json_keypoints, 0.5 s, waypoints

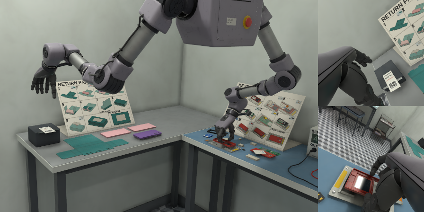R 147 -293 24, -11 1 -99, 13 99 0, 26, tips 15 19 109, 23 75 110, 5 46 63, -12 43 56, -28 40 51. L 592 425 266, 0 0 -100, -100 0 0, 96, tips 15 12 123, 26 -105 124, 5 -106 125, -16 -106 122, -40 -102 103. Base. Camera -837 968 607, 74 -62 -25, -63 -77 4
{"right": {"points": [160.8, -294.9, 143.2, 144.1, -316.2, 24.0, 150.0, -270.3, 23.9], "thumb": [15.0, 18.8, 108.6], "index": [23.4, 74.6, 110.0], "middle": [5.0, 45.5, 62.8], "ring": [-11.8, 42.9, 55.6], "little": [-27.7, 39.8, 50.8]}, "left": {"points": [592.2, 424.8, 386.0, 534.2, 424.8, 266.0, 650.2, 424.9, 266.0], "thumb": [15.0, 12.0, 123.1], "index": [25.9, -105.4, 124.4], "middle": [5.0, -106.2, 125.3], "ring": [-16.1, -106.3, 121.7], "little": [-39.7, -102.0, 103.2]}, "base": [0.0, 0.0, 0.000]}

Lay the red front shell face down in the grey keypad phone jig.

{"right": {"points": [161.5, -297.2, 137.2, 144.8, -310.1, 18.0, 149.0, -279.8, 18.1], "thumb": [16.3, 26.0, 107.2], "index": [23.4, 67.5, 107.8], "middle": [5.0, 44.7, 63.5], "ring": [-11.6, 42.1, 56.4], "little": [-27.3, 39.4, 51.0]}, "left": {"points": [592.2, 424.8, 386.1, 534.2, 424.8, 266.0, 650.2, 424.9, 266.1]}}
